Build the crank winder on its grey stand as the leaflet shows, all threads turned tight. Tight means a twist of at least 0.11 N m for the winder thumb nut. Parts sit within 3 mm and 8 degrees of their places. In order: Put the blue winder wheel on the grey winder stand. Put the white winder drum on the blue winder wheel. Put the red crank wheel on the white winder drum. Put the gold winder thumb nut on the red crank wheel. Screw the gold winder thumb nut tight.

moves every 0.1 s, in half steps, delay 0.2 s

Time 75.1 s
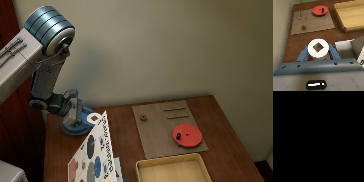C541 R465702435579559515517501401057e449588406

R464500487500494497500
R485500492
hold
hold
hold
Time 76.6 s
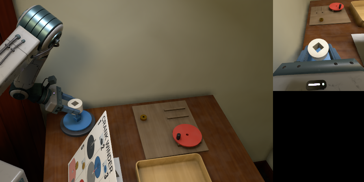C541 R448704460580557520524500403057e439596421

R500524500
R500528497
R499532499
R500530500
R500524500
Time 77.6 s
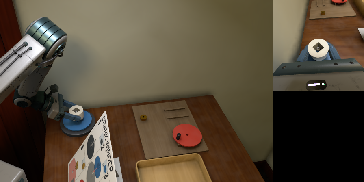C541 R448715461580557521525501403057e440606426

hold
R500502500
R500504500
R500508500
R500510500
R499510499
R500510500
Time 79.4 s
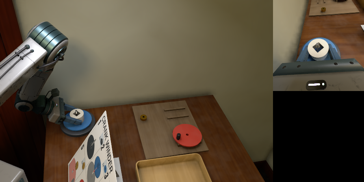C541 R448720461579557521525501403074e440611428

hold
hold
R489486497
R479470495
R468452491e490464492
R468442489e489456488
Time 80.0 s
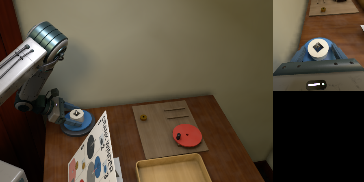C541 R447718460579557521525501403082e439608428

R492450485500504500500e495456483
R523466484500508500466e513466475
R562484482499510501500e530476465
R593492480499512501500e540482458
R607496478500514500500e545486454
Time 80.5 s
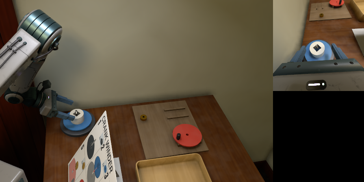C541 R446707457580557518522501402062e440598422

R612498477500514500500e542490454
R612500477500514500500e539494457
R612498477499514499500e537496458
R610498478499516499500e534500461
R610498478500516500500e531502463
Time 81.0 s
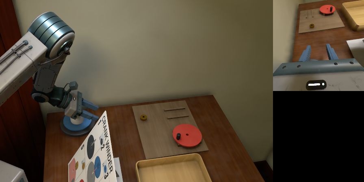C541 R475706451582557508509500400048e451596410

R610498478501514499500e530504465
R612496477500514497500e527510470
R612498477500514497500e527516473
R612498477500514497500e527518476
R610498478500512497500e525524480
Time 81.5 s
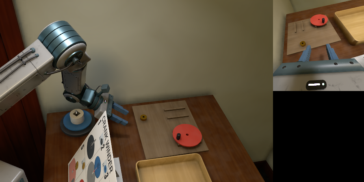C541 R505705445583556496495500400048e459598401

R609496480500512494500e523528484
R600496479500512494500e520530487
R587496483500510497500e519528488
R561498487500508497500
R537498493
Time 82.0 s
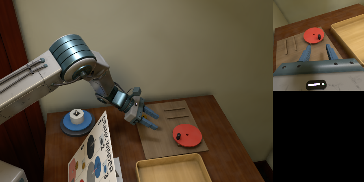C541 R533705440583553486483500401048e465605397

R516500499
hold
hold
hold
hold
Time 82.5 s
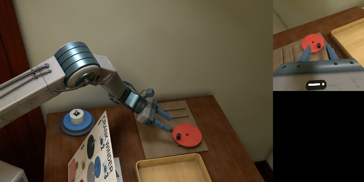C541 R540705438584552484481500402048e466607397

R499500501500502500500
R503504500500498503500
R509510498500492508500
R517516492501486513500
R523522493501480518500
R529528493500474521500
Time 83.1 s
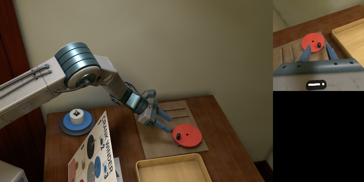C541 R542707438581557488486499401048e468607394

R531532493503474521500
R531538493503478519500e525522459
R533544497502484511500e521536476
R528542499503490506500
R518530499
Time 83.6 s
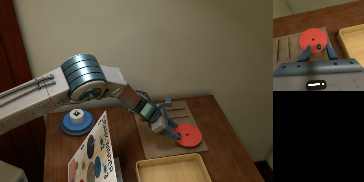C541 R551716436572569504506500400048e473612385

R508516500500498500500
hold
hold
hold
R500500500500500500460
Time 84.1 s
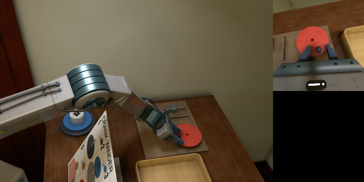C541 R553720437571570506508500400048e474616386

R500500500500500500460
R500500500500500500469
hold
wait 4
R496488501
R490472501500498500500
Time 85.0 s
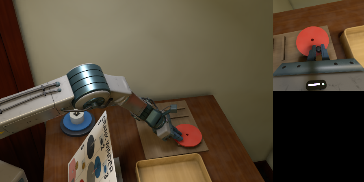C541 R553720437571570506508500400015e474616386

R479446503500496500500
R466426507500494500500e482430484
R447420522499490501500e475422487
R432430535500486503500
R421454550500486503500
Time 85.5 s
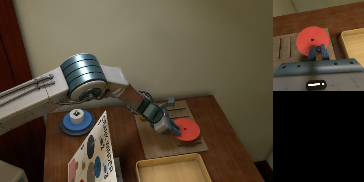C541 R546706438571570509513500401015e470601383

R414476554500486500500
R405490544500486500500e478472512
R395494528500486500500e481472503
R390496510500488500500e482470501
R388496502500488500500e480470502
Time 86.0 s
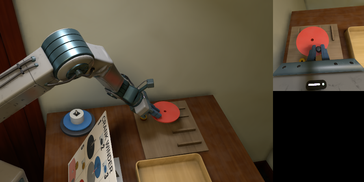C541 R524699449568571517525500403015e463590386

R388498493500490500500e482472501
R389498488500490500500e481476503
R389498485500490500500e483478505
R392498482500492500500
R392498479500492500500
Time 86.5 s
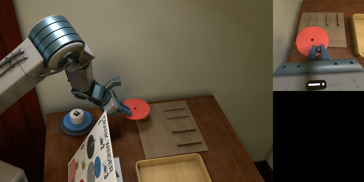C541 R495699448567571524535500406015e458583386

R393498478500492500500
R402498478500492500500
R415500480500494500500e491502519
R441500486500496500500
R464500490
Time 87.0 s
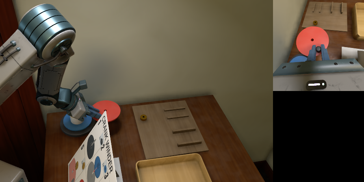C541 R467698442565570530542500409015e454580391

R483500496
R494500500
hold
hold
R490500507
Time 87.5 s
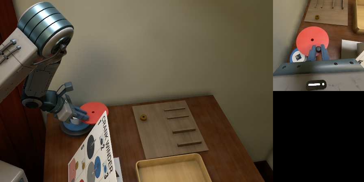C541 R460698441564570530543500410015e453581393

R475500514
R453500526
R436502537
R433504539500498497500e478524556
R436506537
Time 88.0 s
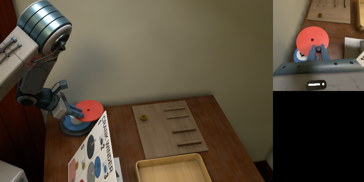C541 R451698446564570530543500410015e449582400

R455510525
R474514516
R487518506
R496516501
R500514500
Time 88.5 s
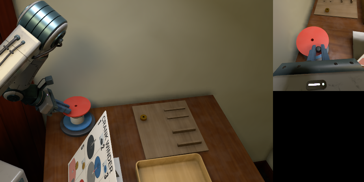C541 R440702452565570531544500410015e446588410

R501514499
R500514500
R500510500
R500506500
hold
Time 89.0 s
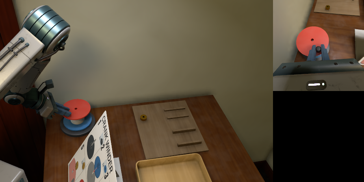C541 R440705452565570531544500410015e446592412

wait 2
R500500500
R499502499501502501500
R499506499
R500510500
R500510500
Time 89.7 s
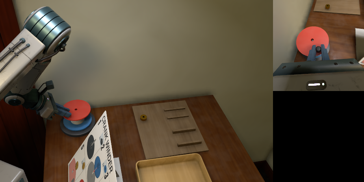C541 R440706452564570531543500410015e447593412

R500510500
R500510500
R500510500
R500508500
R500508500e507512502
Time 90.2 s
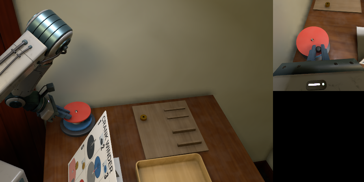C541 R440709452564570531543500410015e447595414

R500508500
hold
hold
R499500501499500501527
hold
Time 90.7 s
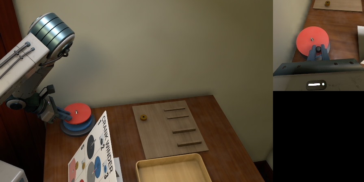C541 R440711452565570531543500410015e448597415

R500500500
hold
hold
hold
R490484495
R482468492
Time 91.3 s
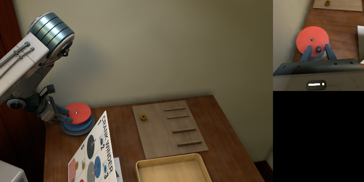C541 R440711452564570530543500410042e448597414

R475448487
R474438486499500501500e481442474
R495448491497500506500
R524470500494500511510
R562496511491498517500
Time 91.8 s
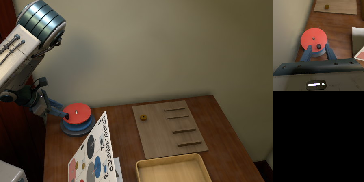C541 R435698449563572530543500410042e444585409

R587512521489498521500
R602520523486498523500e543496437
R605520523487496525500e541506444
R605520523487496525500e536512456
R605518523487498525500e536522468
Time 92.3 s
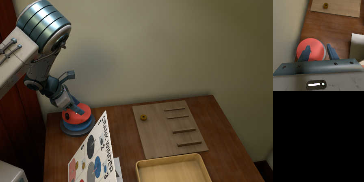C541 R458701454548585522545498411052e453581393

R605518526487496525500e541538474
R605520523487496525500e549556477
R607520522487496525500e555574480
R606518525487496525500e554590486
R605518526487496525500e548604497
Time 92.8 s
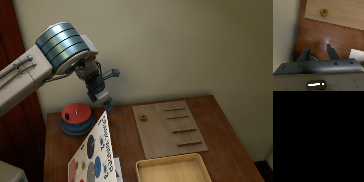C541 R486706461526596512547498412052e465594386

R602518523489496524500
R595516521490496522500
R583514519492496518500
R559510514495498513500
R536506507495498507500
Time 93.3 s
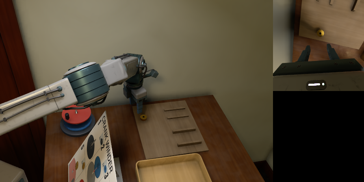C541 R512710466504600502550500414052e473621392

R518500502
hold
hold
hold
R500516500
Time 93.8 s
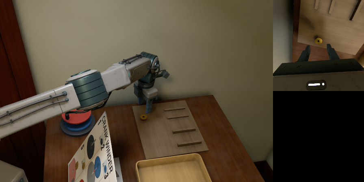C541 R516711467501600500551500414052e472627396

R500536500
R499556501
R500564500
R500556500
R500536500
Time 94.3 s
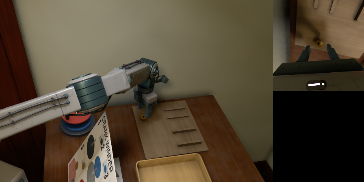C541 R516721467501600500551500414052e471633398

R500516500
hold
hold
hold
R500498500500502500460
R500500500500502500460
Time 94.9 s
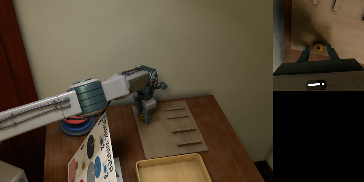C541 R516726467501600500551500414052e471637399

R500500500500500500460
R500500500500498500490
R500500500500500500490
R500500500500500500490
hold
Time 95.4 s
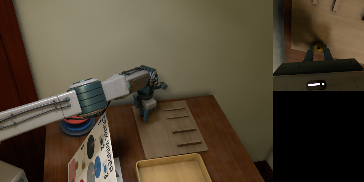C541 R516726467501600500551500414027e471637399

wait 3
R497488500
R494472500500498500500
R487446498500496500500e508458479
R479426498500494500500e508440473
R465414497500490500500e507428469
R446416495499488501500
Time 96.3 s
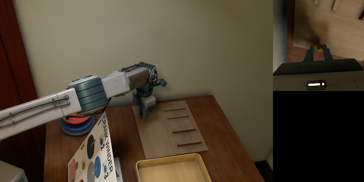C541 R515718467501600500553500415027e472628395

R424434491499484501500
R407454490500482500500
R396476489501482501500
R393488489500482503500
R390496489499482501500e489460491
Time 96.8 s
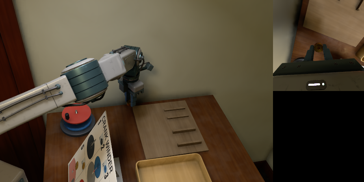C541 R496701465502600501564499423027e471608387

R391496491499482501500
R391496491501482501500
R393496489501482501500
R393496489499482501500
R399498490499484501500e481478515
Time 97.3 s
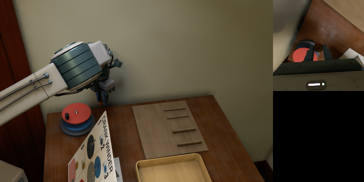C541 R467700462501600501576500435027e467597386

R420510492500486500500e488492516
R445524493500490500500
R470530497
R487528501
R497516500
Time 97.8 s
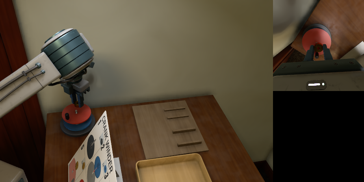C541 R446703460501600501583499444027e464595391

hold
hold
hold
R500500500
R500504500
R500506500499498501500
